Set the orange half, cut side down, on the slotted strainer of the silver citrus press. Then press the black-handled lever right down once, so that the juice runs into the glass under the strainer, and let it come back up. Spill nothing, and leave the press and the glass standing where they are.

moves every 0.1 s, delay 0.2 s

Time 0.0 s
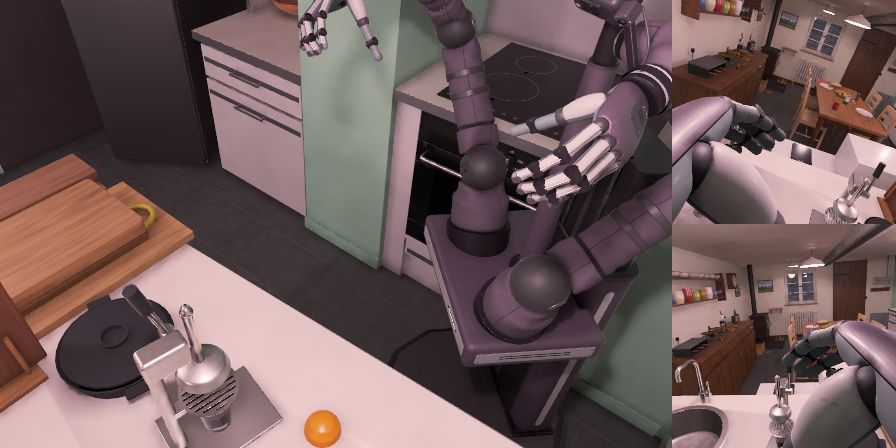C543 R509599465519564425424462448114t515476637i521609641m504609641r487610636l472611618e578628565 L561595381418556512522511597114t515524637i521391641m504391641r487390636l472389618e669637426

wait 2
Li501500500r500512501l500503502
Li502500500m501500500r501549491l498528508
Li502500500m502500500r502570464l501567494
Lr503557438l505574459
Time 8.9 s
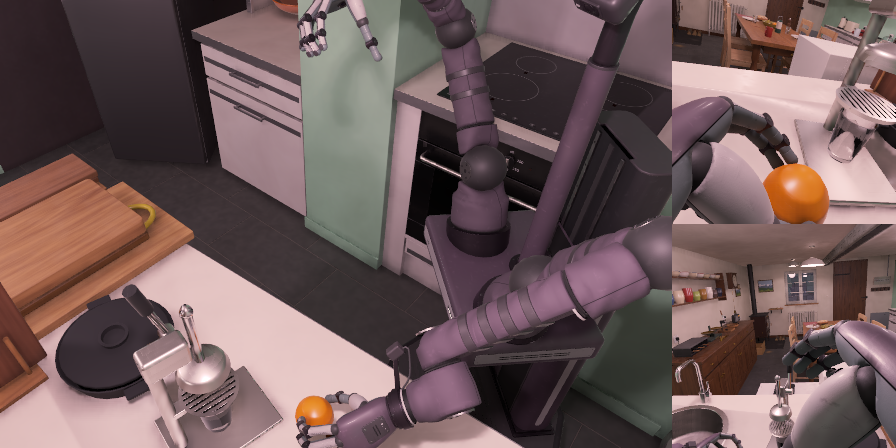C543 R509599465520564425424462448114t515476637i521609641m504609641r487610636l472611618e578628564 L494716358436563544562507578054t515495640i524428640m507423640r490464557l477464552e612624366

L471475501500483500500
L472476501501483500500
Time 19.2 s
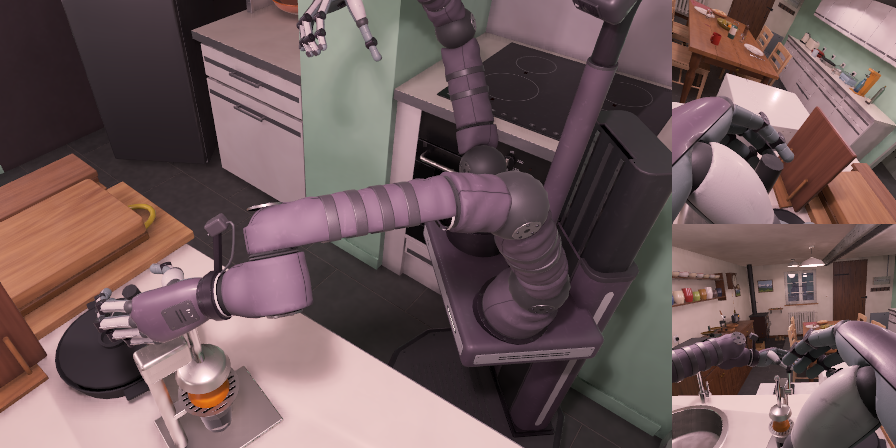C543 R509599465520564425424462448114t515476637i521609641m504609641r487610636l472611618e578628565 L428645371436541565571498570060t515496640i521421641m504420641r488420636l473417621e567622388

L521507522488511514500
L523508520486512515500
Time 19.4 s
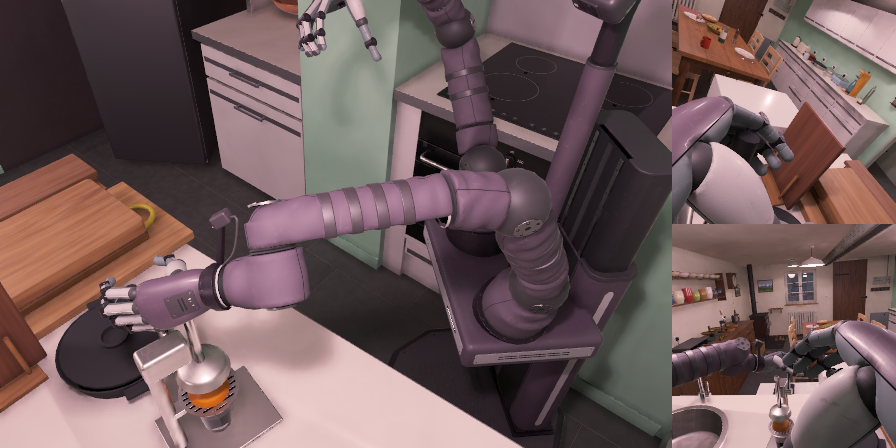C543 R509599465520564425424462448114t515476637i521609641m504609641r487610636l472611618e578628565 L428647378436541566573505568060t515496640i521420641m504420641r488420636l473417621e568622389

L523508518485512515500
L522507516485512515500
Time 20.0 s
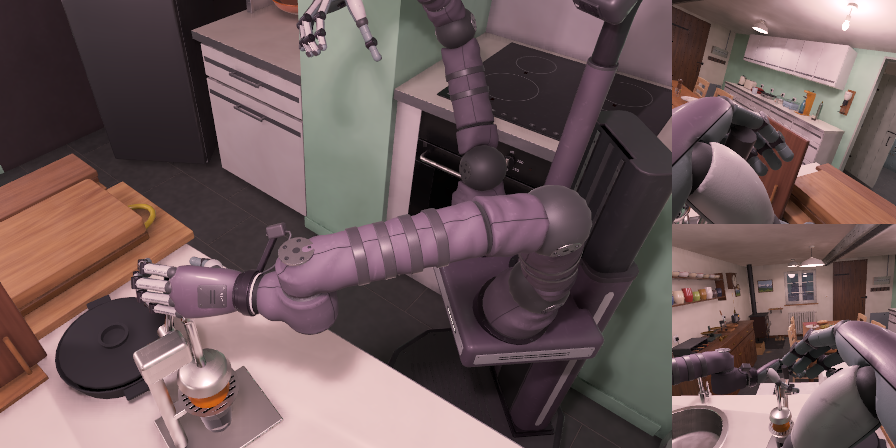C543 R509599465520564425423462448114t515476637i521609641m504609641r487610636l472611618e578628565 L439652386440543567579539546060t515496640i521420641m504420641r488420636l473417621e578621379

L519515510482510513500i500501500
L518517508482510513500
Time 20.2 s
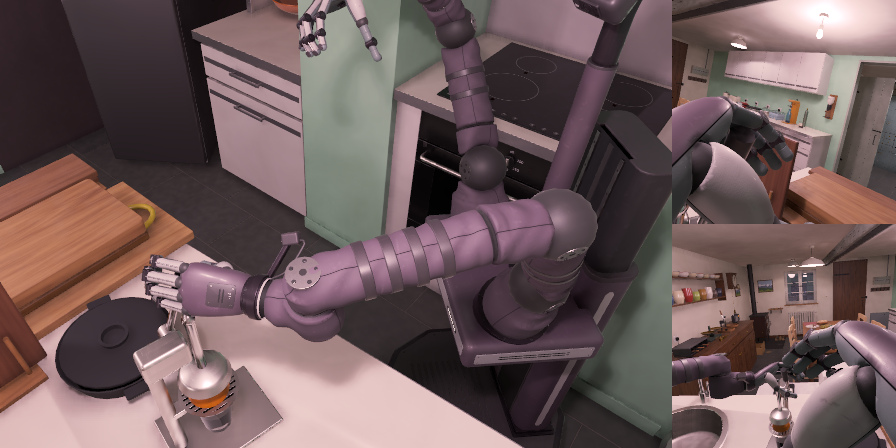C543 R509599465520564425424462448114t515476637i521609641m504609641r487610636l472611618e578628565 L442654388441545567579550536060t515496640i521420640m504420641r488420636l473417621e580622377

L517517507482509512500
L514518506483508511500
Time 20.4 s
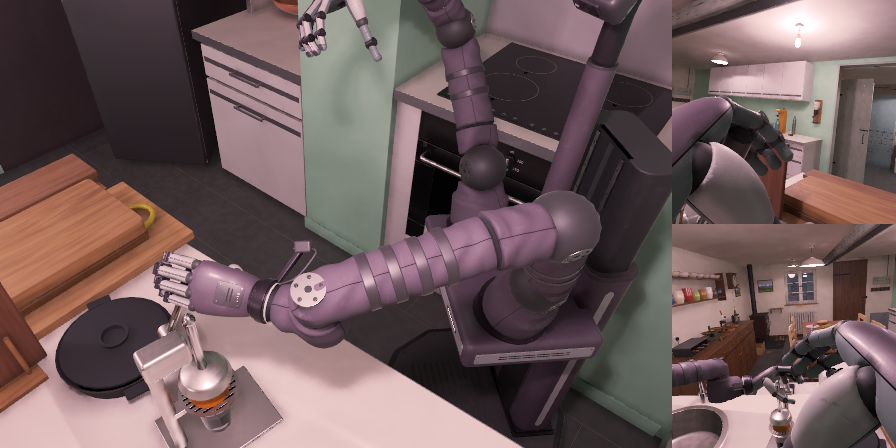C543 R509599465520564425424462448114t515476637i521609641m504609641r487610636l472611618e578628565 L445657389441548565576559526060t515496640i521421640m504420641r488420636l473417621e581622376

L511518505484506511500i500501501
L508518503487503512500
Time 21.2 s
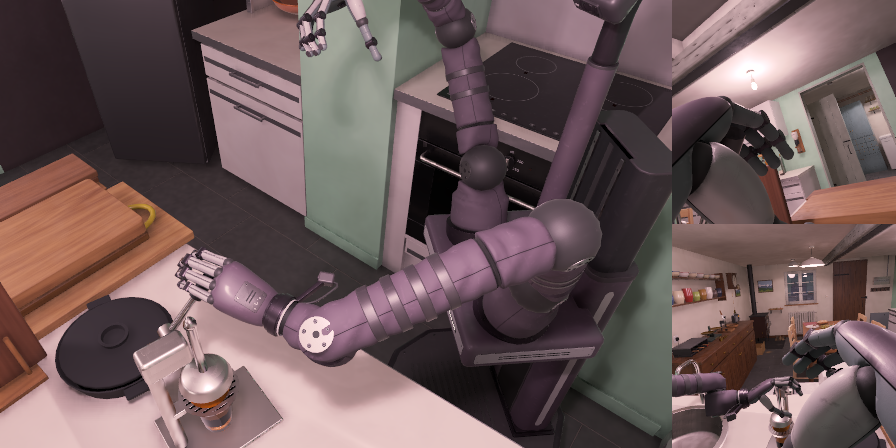C543 R509599465519564425424462448114t515476637i521609641m504609641r487610636l472611618e578628565 L450666391433551554557582494062t515496640i522418641m503418640r488420636l473417621e580623374

L502530500492499515500m501505500
L501527500494499512500i498506500m502505500
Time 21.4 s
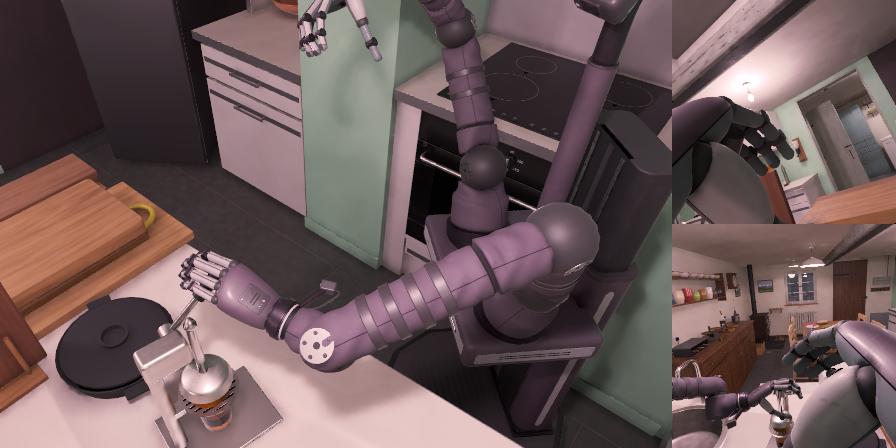C543 R509599465520564425424462448114t515476637i521609641m504609641r487610636l472611618e578628565 L450668391429549551551585488063t515496640i522419641m503418640r488420636l473417621e579624373

L501524500i498506500m502506500
hold
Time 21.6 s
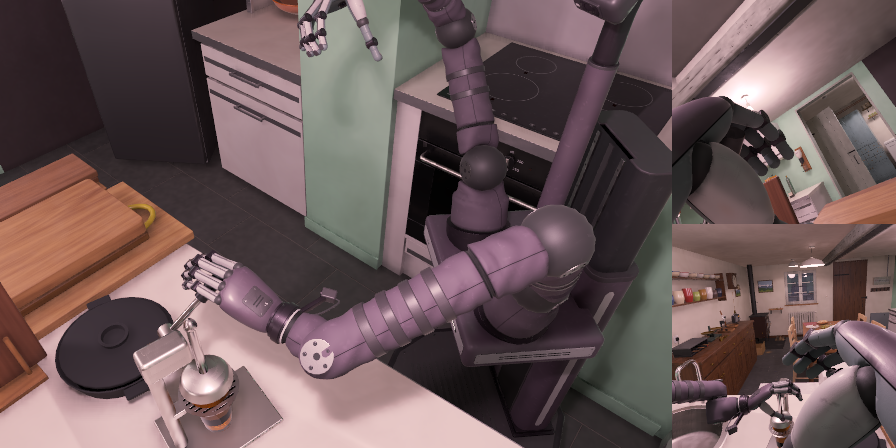C543 R509599465519564425424462448114t515476637i521609641m504609641r487610636l472611618e578628565 L450670391426547548545588483063t515496640i522419641m503418640r488420636l473417621e578625372

Li497506500m502507500
L501518500
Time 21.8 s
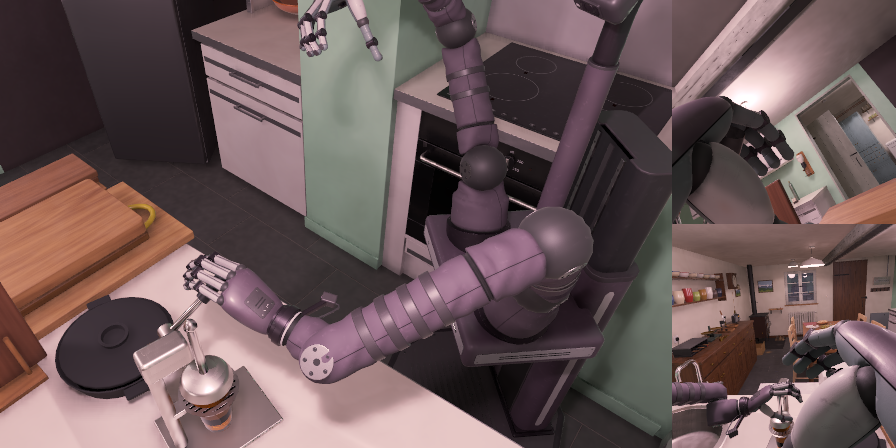C543 R509599465519564425424462448114t515476637i521609641m504609641r487610636l472611618e578628565 L450671391425546547542589481062t515496640i522419641m503418640r488420636l473417621e577626372

Li497506500
L500520500501499505500m502506500
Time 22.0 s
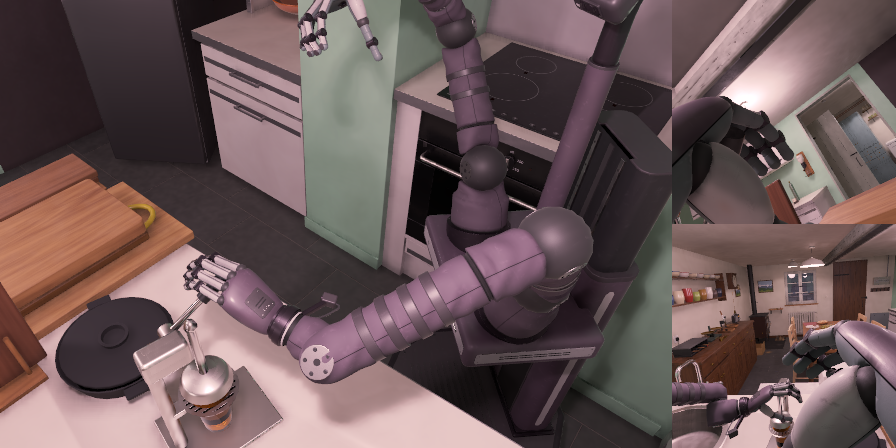C543 R509599465519564425424462448114t515476637i521609641m504609641r487610636l472611618e578628565 L450671391425546547542588481061t515496640i521420641m503419641r488420636l473417621e577626372

L500524499498500508500i498506499
L500528499496500511500m502506500
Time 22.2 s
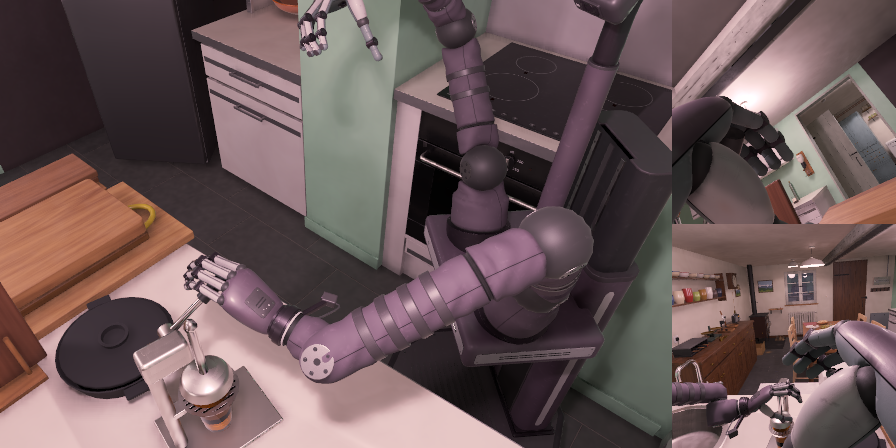C543 R509599465519564425424462448114t515476637i521609641m504609641r487610636l472611618e578628565 L450671391425546547542588481061t515496640i521420641m503420641r488420636l473417621e577626372

L499531499494500513500
L499532499495499513500
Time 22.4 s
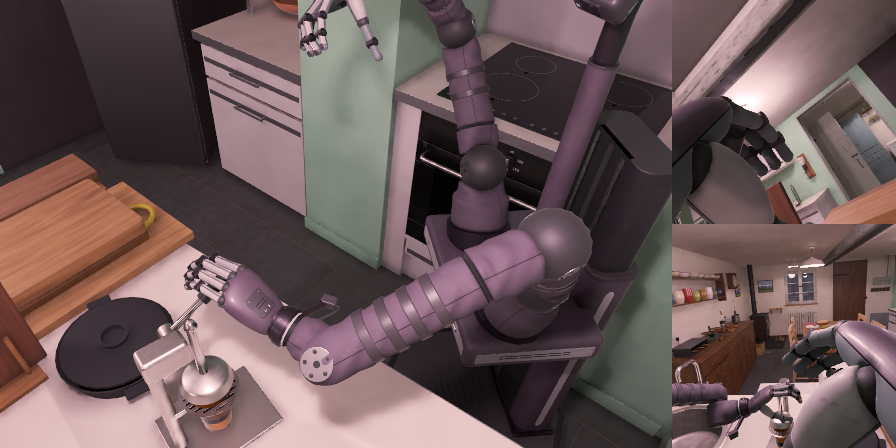C543 R509599465519564425424462448114t515476637i521609641m504609641r487610636l472611618e578628564 L450672391423545546540589478060t515496640i521421640m503420641r488420636l473417621e577626372

L499532498495499513500m503507500
L498532498496499512500
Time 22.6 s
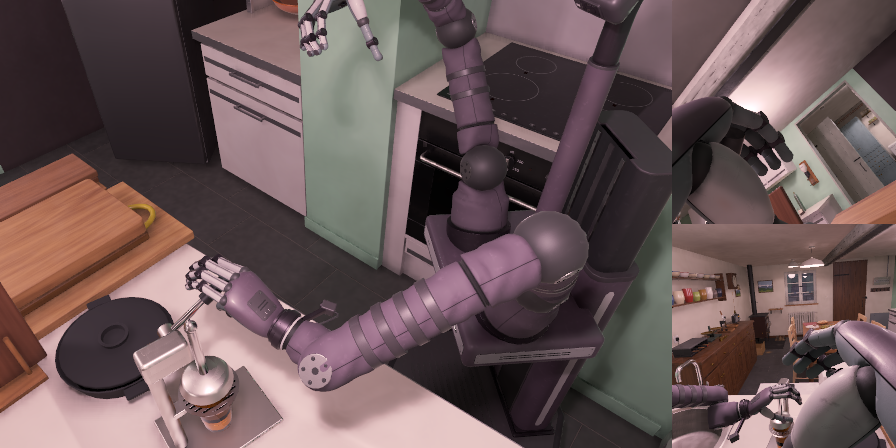C543 R509599465519564425424462448114t515476637i521609641m504609641r487610636l472611618e578628564 L450673391421543544535590474060t515496640i521421640m503420641r488420636l473417621e576627371

L498532498496500511500i499505501
L498532498497500510500
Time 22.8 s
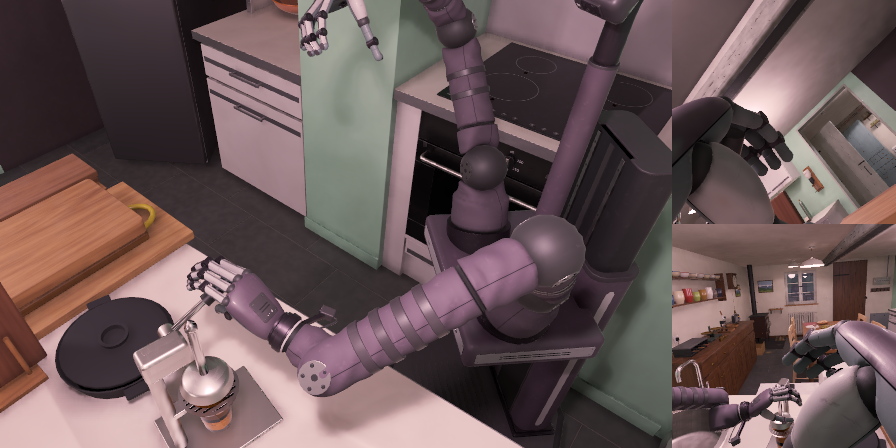C543 R509598465519564425424462448114t515476637i521609641m504609641r487610636l472611618e578628565 L450674390419540542530591471060t515496640i521421640m504420641r488420636l473417621e575628370

L498531498498500509500
L498530498499500508500m502507499
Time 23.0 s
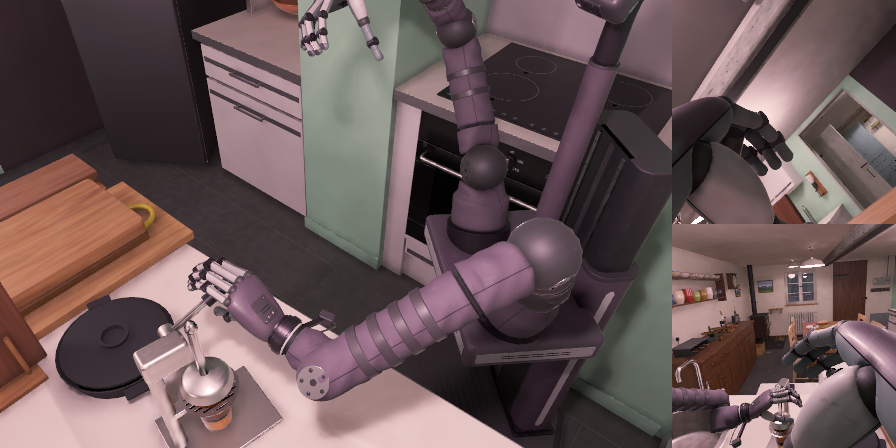C543 R510598465519564425424462448114t515476637i521609641m504609641r487610636l472611618e578628565 L449675390418539541527591468061t515496640i521420640m504420641r488420636l473417621e573629370

Li498507500
hold
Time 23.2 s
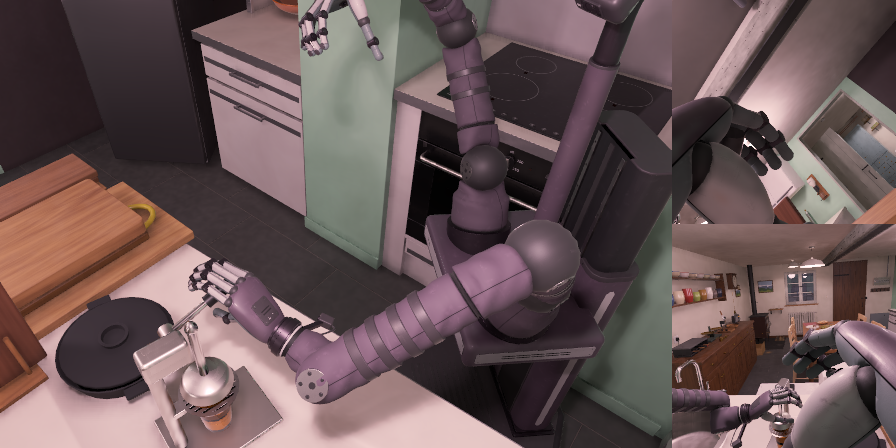C543 R510598466519564425424462448114t515476637i521609641m504609641r487610636l472611618e578628565 L449676390417538541525591467061t515496640i521419641m504420641r488420636l473417621e573629369

Li498508500
hold
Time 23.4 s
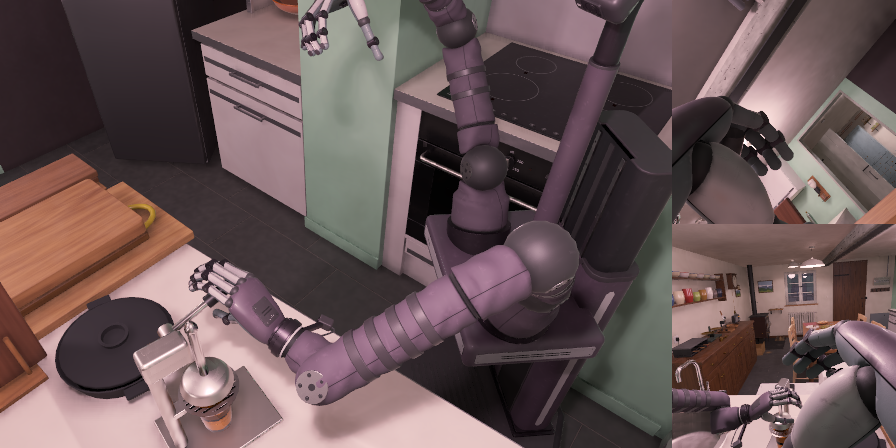C543 R510598466519564425424462448114t515476637i521609641m504609641r487610636l472611618e578628565 L449676390416537540524591466060t515496640i521419641m504421640r488420636l473417621e572630369

hold
L499521499505500501500
L500515500509500496500m502506500
L501508500513500491500
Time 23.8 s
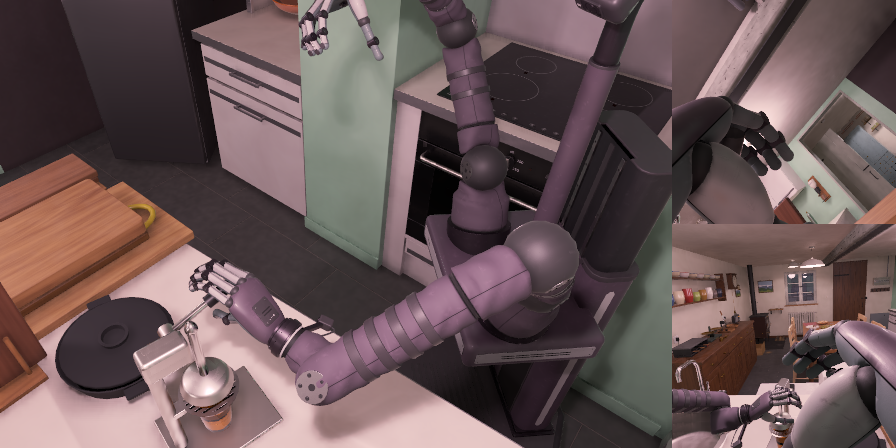C543 R510598466519564425424462448114t515476637i521609641m504609641r487610636l472611618e578628564 L449676390416537540524591466060t515496640i521420641m504421640r488420636l473417621e572630369

L500501499515499488500i498506499
L499494498517499485500
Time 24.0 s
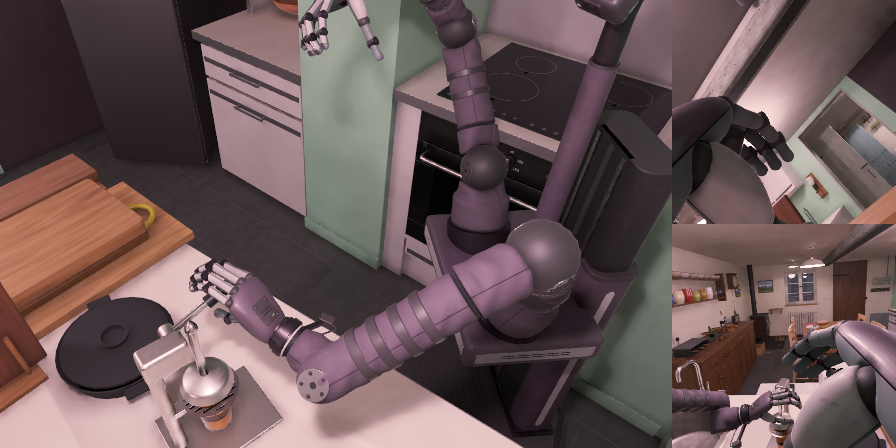C543 R510598466519564425424462448114t515476637i521609641m504609641r487610636l472611618e578628564 L450676391418539541528591468059t515496640i521421641m504422640r488420636l473417621e573629369

L498488497518499483500m501502501
L497483496518500482500i499500500m500500501
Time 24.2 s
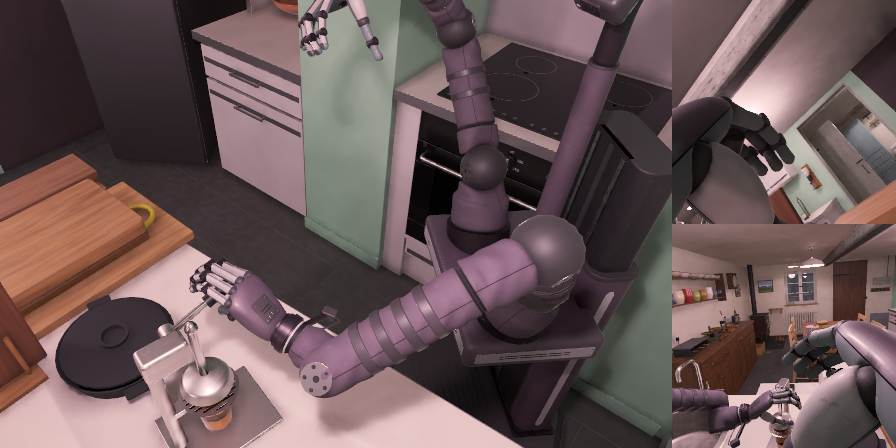C543 R509599466519564425424462448114t515476637i521609641m504609641r487610636l472611618e578628564 L451675391421543544535590475056t515496640i521424641m505424640r488420636l473417621e575628370

L497480494517500481500i499499500m500498500
L496480493518500481500i500498501m500498500
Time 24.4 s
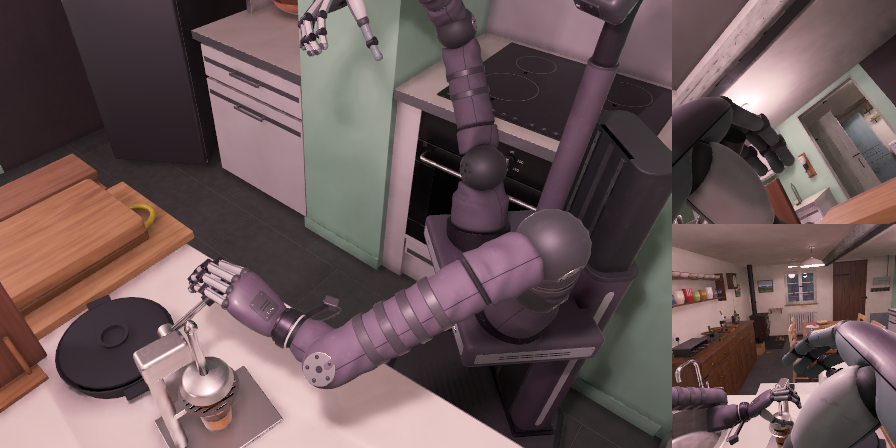C543 R509598466519564425424462448114t515476637i521609641m504609641r487610636l472611618e578628564 L451673392424546547543589483055t515496640i520426640m506426640r488420636l473417621e577626372

L495479493518499481500i500498501m499497500
L493479493519498482500i500498500m499497500
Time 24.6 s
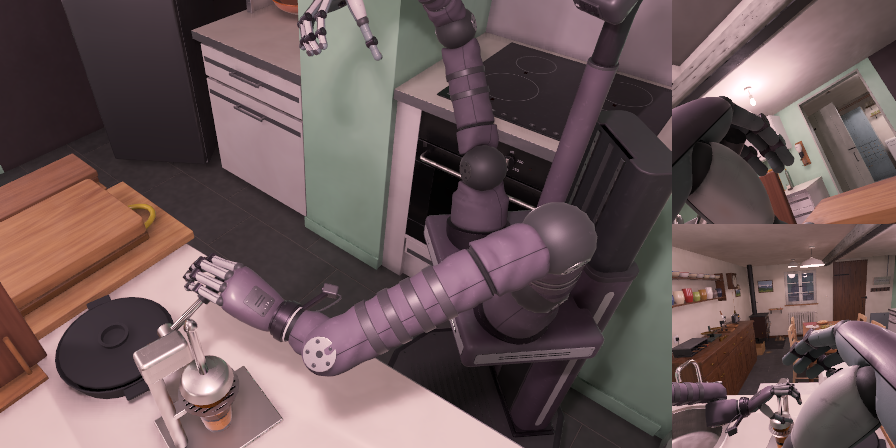C543 R509598465520564425424462448114t515476637i521609641m504609641r487610636l472611618e578628564 L451670392429549551552585491055t515496640i520425640m506425641r488420636l473417621e579624373

L491479492520496484500i500498500m499498500
L489480491521495485500m499498500
